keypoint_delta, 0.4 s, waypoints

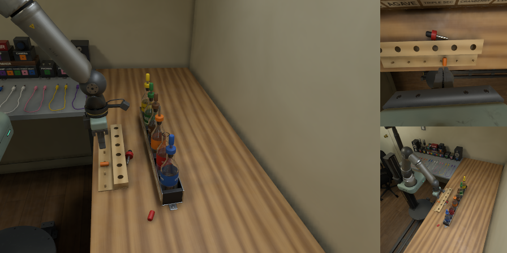R -252 559 733, 3 100 1, 33 0 -94, 2. Base. Camera 655, 5 53 85, 100 -9 0

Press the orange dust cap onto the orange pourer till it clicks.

R476503485546494507541494515 B500500500
